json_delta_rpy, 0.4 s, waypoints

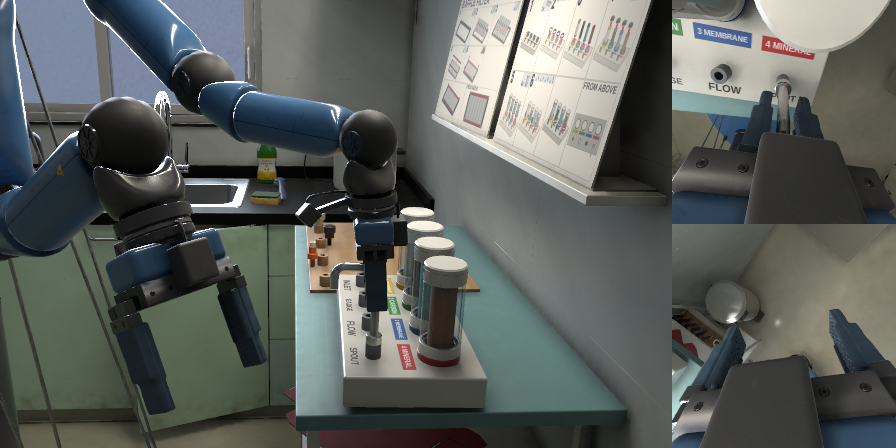R 377 -486 202, 34 -32 -88, -68 -73 0, 94. L 566 -186 145, 9 -1 -100, -5 -100 0, 27. Base. Camera 455 -972 486, 6 96 -28, 100 -6 2

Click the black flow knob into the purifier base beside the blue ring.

{"right": {"position": {"x": -0.2, "y": 0.2, "z": 0.2}}, "left": {"position": {"x": 0.2, "y": 4.1, "z": 78.8}, "rotation": {"roll": 0.0, "pitch": 0.1, "yaw": 0.0}}, "base": {"forward": -0.1, "left": 0.0, "turn_left": 0.0}}
